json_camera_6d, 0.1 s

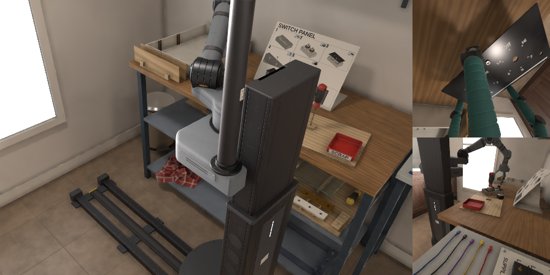R 63 -260 1722, -20 82 54, 40 57 -71, 126. Base. Camera 1745, 5 -80 -60
{"arm": {"position": [0.063, -0.260, 1.722], "rotation": [0.894, -0.073, 0.442, 0.400, 0.574, -0.714], "gripper": 0.126}, "base": [0.000, 0.000, 0.000]}

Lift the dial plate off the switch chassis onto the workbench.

{"arm": {"position": [0.061, -0.238, 1.740], "rotation": [0.894, -0.076, 0.442, 0.401, 0.577, -0.712], "gripper": 0.118}, "base": [0.000, 0.000, 0.000]}
